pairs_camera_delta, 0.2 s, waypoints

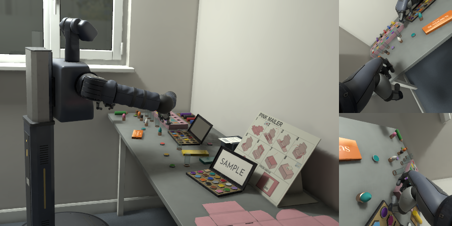R -25 65 2242, 19 89 42, -51 -27 82, 20, tips 17 23 106, 17 71 108, 6 44 74, -9 40 66, -21 39 59. L -399 -16 2337, -4 96 29, -97 3 -25, 22, tips 16 -21 106, 17 -72 108, 6 -43 74, -9 -40 66, -21 -39 59. Base. Camera 659, 6 -97 -24

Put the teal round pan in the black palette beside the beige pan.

R: position x=-97 y=-2 z=+15 rotation rx=+0.1 ry=-6.4 rz=-1.2 grip=-1 thumb thumb_x=-1 thumb_y=+0 thumb_z=+1 index index_x=+0 index_y=-1 index_z=+0 middle middle_x=+0 middle_y=+0 middle_z=-1 ring ring_x=+0 ring_y=+0 ring_z=+0 little little_x=+0 little_y=+0 little_z=-1 | L: position x=+0 y=+0 z=+0 rotation rx=+0.1 ry=+0.0 rz=-0.1 thumb thumb_x=+0 thumb_y=+0 thumb_z=+0 index index_x=+0 index_y=+1 index_z=+0 middle middle_x=+0 middle_y=+0 middle_z=+0 ring ring_x=+0 ring_y=+0 ring_z=+0 little little_x=+0 little_y=+0 little_z=-1 | base forward=+0 left=+0 turn_left=+0.0
